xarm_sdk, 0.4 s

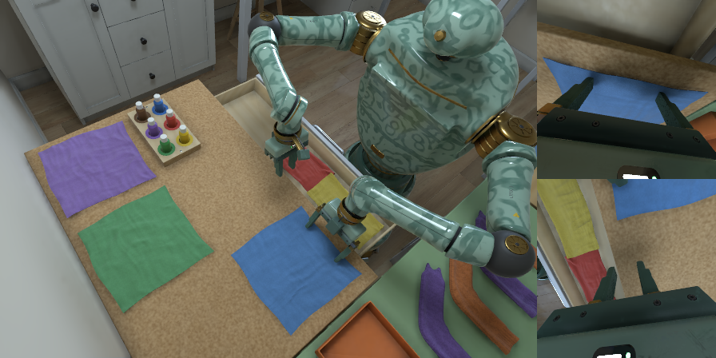R 529 -82 873, 0 18 -98, 100 -1 0, 36. L 552 131 796, 36 -1 -93, 1 100 0, 109. Base. Camera 947 237 1636, -39 -35 -85, -78 61 11
right.set_servo_cartesian([529.4, -82.4, 872.6, -179.9, -10.3, 89.6])
right.set_gripper_position(280)
left.set_servo_cartesian([551.6, 130.8, 796.2, -179.8, 20.8, 179.5])
left.set_gripper_position(846)
base.move(0.0, 0.0, 0.0)

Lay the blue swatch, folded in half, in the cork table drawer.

right.set_servo_cartesian([535.6, -82.3, 873.0, -179.9, -10.3, 89.6])
left.set_servo_cartesian([552.7, 131.9, 809.6, -179.6, 20.0, 179.9])
left.set_gripper_position(808)
